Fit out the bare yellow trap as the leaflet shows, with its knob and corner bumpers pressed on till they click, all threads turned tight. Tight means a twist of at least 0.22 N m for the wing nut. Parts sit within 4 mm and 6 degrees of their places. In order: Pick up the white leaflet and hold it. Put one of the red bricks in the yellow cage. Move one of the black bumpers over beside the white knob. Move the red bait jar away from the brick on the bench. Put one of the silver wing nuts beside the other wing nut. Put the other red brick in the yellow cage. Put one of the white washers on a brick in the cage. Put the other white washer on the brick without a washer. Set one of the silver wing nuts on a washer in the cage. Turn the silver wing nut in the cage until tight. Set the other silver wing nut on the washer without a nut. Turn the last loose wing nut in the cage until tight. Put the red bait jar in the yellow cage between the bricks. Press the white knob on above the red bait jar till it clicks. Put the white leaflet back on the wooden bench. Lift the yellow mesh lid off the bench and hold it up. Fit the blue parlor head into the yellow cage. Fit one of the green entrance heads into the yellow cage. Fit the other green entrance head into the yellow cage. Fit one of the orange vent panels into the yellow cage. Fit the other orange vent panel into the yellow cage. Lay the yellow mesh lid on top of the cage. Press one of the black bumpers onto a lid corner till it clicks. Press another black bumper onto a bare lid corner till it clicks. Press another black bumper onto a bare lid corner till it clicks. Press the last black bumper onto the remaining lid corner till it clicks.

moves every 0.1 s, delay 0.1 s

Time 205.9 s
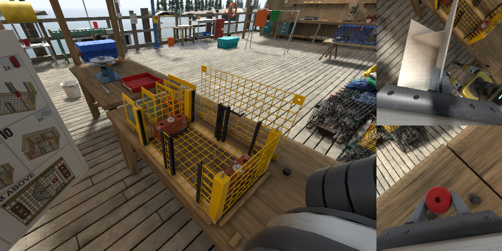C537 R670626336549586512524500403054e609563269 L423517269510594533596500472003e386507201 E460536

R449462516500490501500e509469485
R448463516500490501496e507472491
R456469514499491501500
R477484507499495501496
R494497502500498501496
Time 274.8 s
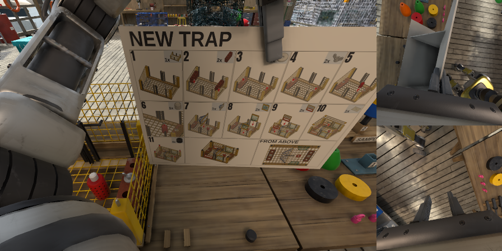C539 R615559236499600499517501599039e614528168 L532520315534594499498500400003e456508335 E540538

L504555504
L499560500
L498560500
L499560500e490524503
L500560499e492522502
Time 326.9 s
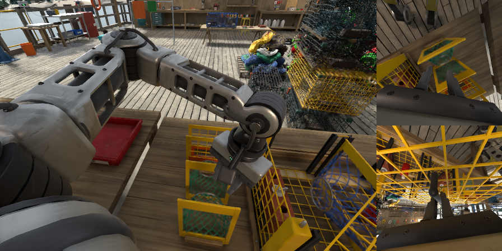C539 R616571229476569568415519451011e587540133 L521592306485599504441488580036e467525339 E540538

L496504488489545502500e502506500
L496504489490540502500
L497503491492531502500
L498502494494522501500
L499501497497511500500
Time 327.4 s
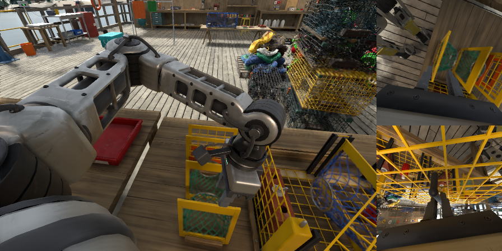C539 R616571229476569568415519451011e586540133 L519594300482598498508504600036e468528339 E540538

L499500499499503500500
hold
hold
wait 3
L493508502500501500500
L485516503
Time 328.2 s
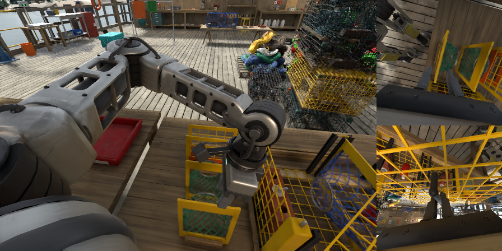C539 R616571229476569568415519451011e586540133 L519594299482598497514505599036e467529339 E540538

L482520503500501500500
L484522502
L490522501
L496521500
L499519500
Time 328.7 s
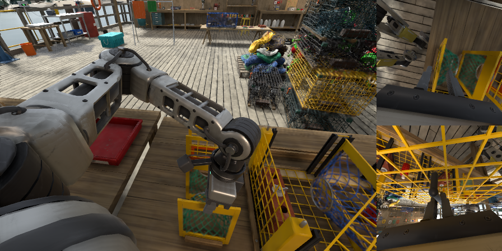C539 R616571229476569568415519451011e587540133 L511606301482598497516506599036e462535339 E540538

L499517499
L500510499
hold
L500500500
L500500500500500500464
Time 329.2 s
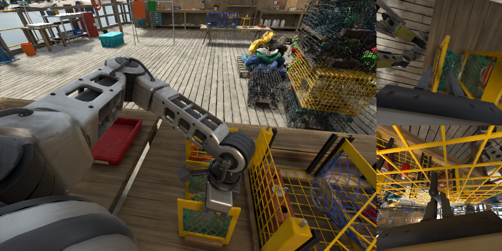C539 R616571229476569568415519451011e586540133 L511611300482598497516506599036e463538339 E540538

hold
hold
hold
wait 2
L500488503e498489501
L500476504
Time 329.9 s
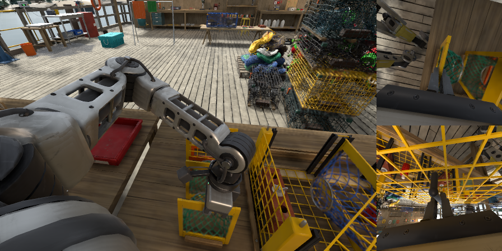C539 R616571229476569568415519451011e587540133 L511611300482598497516506599005e463538339 E540538

L500464503
L500463501
L500456501
L500448500
L500443500
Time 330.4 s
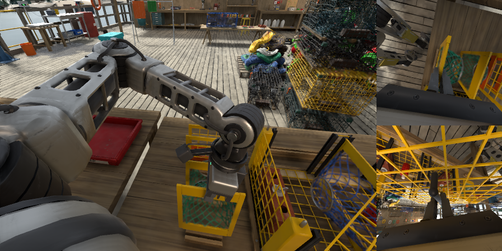C539 R616571229476569568415519451011e586540133 L511591301482598497515506599005e460525339 E540538

L500441500e496469495
L500440503501497500500e494468494
L499442507502492500500e492472493
L498453514502482499500e486480494
L497465522503474498500
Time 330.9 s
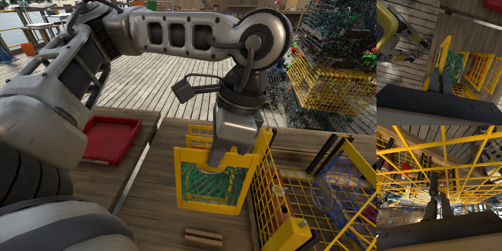C539 R616571229476569568415519451011e586540133 L511559303482598497507504600005e455511336 E540538

L496478527504469498500
L496489528504467498500
L496494529504466498500
L495494529504467498500e483500497
L494494529503467498500e483499496
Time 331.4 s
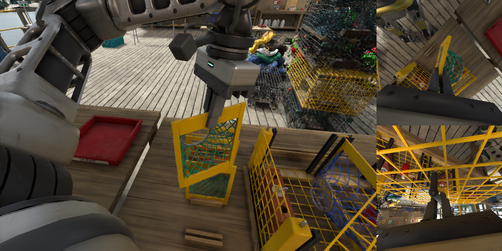C539 R616571229476569568415519451011e586540133 L509550317489599495449499586005e445510334 E540538

L493495529503467498500e484499496
L493495530503467499500
L492495530502467499500
L492496530502467498500
L491496530503467498500
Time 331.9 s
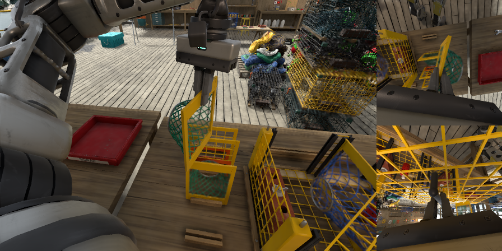C539 R616571229476569568415519451011e586540133 L506548332494600494411498545005e439511333 E540538

L491495530502466499500
L490495530502466499500
L489495530502467498500e492499497
L487495529501467498500e490499496
L486495529501467498500e493499497
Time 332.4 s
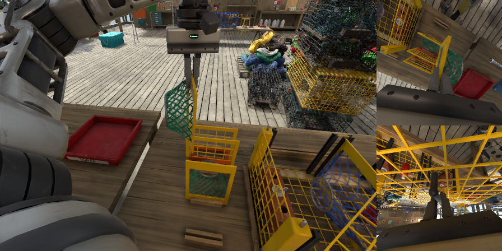C539 R616571229476569568415519451011e586540133 L501546348501600496401500484005e434512332 E540538

L487496530501467498500
L487495531501467498500
L486495531500466498500
L485495530500467498500
L485495529500467498500
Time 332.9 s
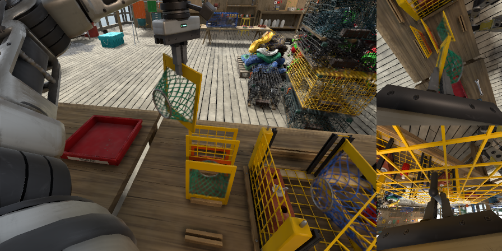C539 R616571229476569568415519451011e586540133 L493543365506600498430503428005e431512331 E540538

L484495529500467497500
L482495529500467497500
L481495529499467497500
L480495529499467497500e502495499
L480495528499467497500
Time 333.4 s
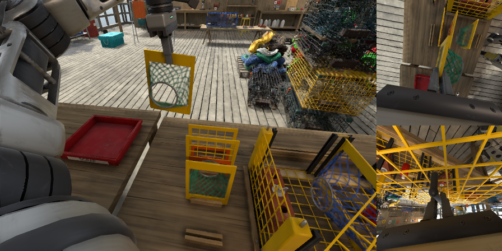C539 R616571229476569568415519451011e587540133 L483540383512599503492504400005e432512331 E540538

L480494528500467497500
L481495527500468497500
L483495525499471497500
L486496519499478497500
L490497513500485498500
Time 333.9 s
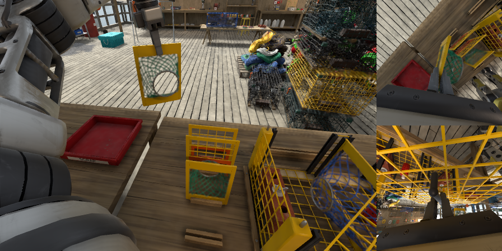C539 R616571229476569568415519451011e587540133 L473538397514599509549501413005e436510332 E540538

L495499507500492500500
hold
L500500500500500500500
hold
B499500499
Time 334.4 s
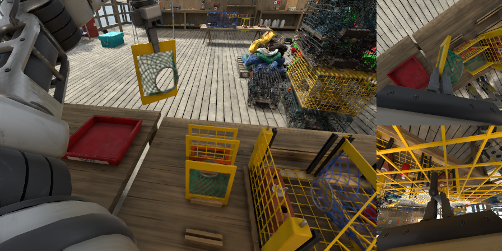C539 R616571229476569568415519451011e586540133 L472538400514599510557500418005e437510332 E540538

B492500493
B480500482
B465501470
L499497497 B453502459
R499498496 B444502452
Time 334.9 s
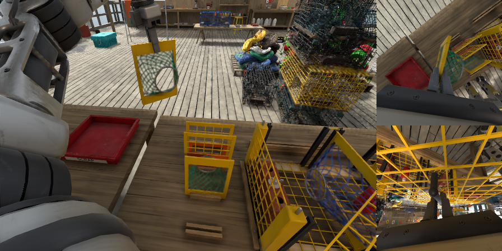C539 R616571229476569568415519450011e586539133 L471538399514599510557500418005e437510332 E540538

L500499499 B440503448
B440503448
B445503451
R499498501 B452502458
B463501467
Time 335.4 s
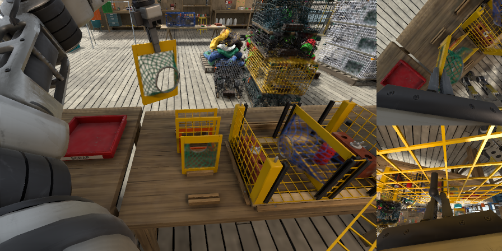C539 R616571228476569568415519451011e584540130 L472537400514598510557501418005e437510332 E540538

L499500501 B477501479
B492500490
R501499503 L499502503 B506500491
R501499503 B519500480
L502500501 B530499465
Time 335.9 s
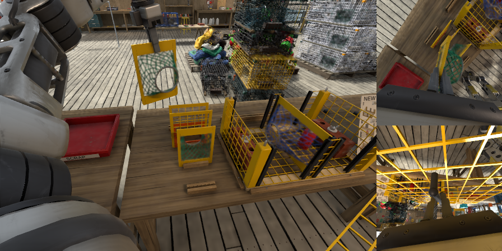C539 R616571228476569568415519451011e587540133 L472537400514598510557500418005e437510333 E540538

R502500499 L503500500 B541498451
L503500500 B549497441
R501499499 B556497433
L501500501 B559496428
B560496427
